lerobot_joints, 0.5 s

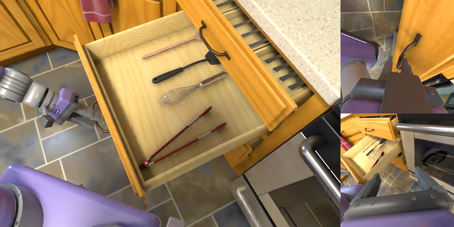R joints 103 -3 -17 144 54 78 21, 101 -391 239, 85 6 -52, 1 -99 -11, 94. L joints 40 45 19 132 54 16 -46, 339 103 43, 12 -70 -70, 54 -55 64, 27. Torso joints 26. Camera 138 -213 699, 41 14 -90, 32 -95 0
{"right_j1.pos": 103.2, "right_j2.pos": -2.7, "right_j3.pos": -16.6, "right_j4.pos": 143.5, "right_j5.pos": 53.8, "right_j6.pos": 78.0, "right_j7.pos": 20.7, "right_grip.pos": 100, "left_j1.pos": 40.3, "left_j2.pos": 44.8, "left_j3.pos": 18.5, "left_j4.pos": 132.1, "left_j5.pos": 54.4, "left_j6.pos": 15.6, "left_j7.pos": -46.0, "left_grip.pos": 28, "t1.pos": 25.8}

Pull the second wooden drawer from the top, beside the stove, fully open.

{"right_j1.pos": 103.2, "right_j2.pos": -2.7, "right_j3.pos": -16.6, "right_j4.pos": 143.5, "right_j5.pos": 53.8, "right_j6.pos": 78.0, "right_j7.pos": 20.7, "right_grip.pos": 100, "left_j1.pos": 36.6, "left_j2.pos": 32.2, "left_j3.pos": 11.0, "left_j4.pos": 133.9, "left_j5.pos": 47.3, "left_j6.pos": 27.2, "left_j7.pos": -37.5, "left_grip.pos": 71, "t1.pos": 25.9}
